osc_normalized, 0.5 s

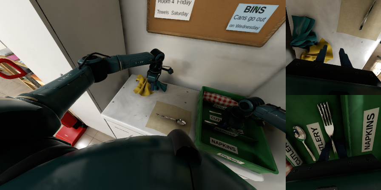R 485 -345 23, 0 -1 -100, -100 8 0, 25. L 574 102 124, 0 -1 -100, -99 12 0, 40. Base. Camera 103 24 580, 62 20 -75, 31 -95 0

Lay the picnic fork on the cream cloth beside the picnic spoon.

[0.000, 0.000, 0.000, 0.000, 0.000, 0.000, 1.00, 0.000, 0.000, 0.000, 0.000, 0.000, 0.000, 0.28, 0.000, 0.000, 0.000]
